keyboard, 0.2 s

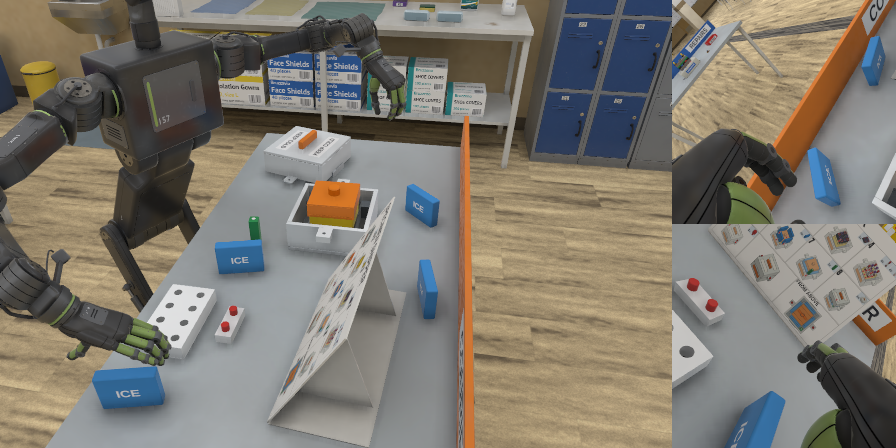R -397 742 662, 0 100 0, 100 0 8, 96, tips 14 -35 107, 21 129 107, 4 128 110, -13 124 108, -29 120 89. L 123 569 1354, 0 100 0, -77 0 64, 30, tips 15 -24 125, 23 -69 126, 6 -69 125, -10 -40 66, -22 -39 59. Base. Camera 865, -1 57 82, 100 1 0

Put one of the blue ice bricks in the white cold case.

R> f1 thumb -1 6 6 index 0 -7 7 middle 0 -7 6 ring -1 -4 4 little 1 -5 5
